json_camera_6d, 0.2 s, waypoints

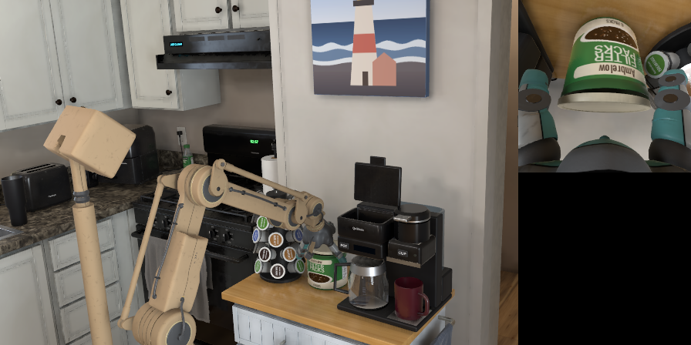R 213 244 1925, 30 66 69, -62 -41 67, 133, tips 0 -86 116, 74 43 117, -74 43 116. Camera 1737, -6 -97 -25
{"arm": {"position": [0.213, 0.244, 1.925], "rotation": [-0.727, 0.623, -0.288, -0.620, -0.415, 0.666], "gripper": 0.133, "thumb": [0.000, -0.086, 0.116], "index": [0.074, 0.043, 0.117], "middle": [-0.074, 0.043, 0.116]}}

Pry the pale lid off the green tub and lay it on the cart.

{"arm": {"position": [0.213, 0.242, 1.926], "rotation": [-0.744, 0.584, -0.323, -0.610, -0.398, 0.685], "gripper": 0.133, "thumb": [0.000, -0.086, 0.116], "index": [0.074, 0.043, 0.117], "middle": [-0.074, 0.043, 0.116]}}
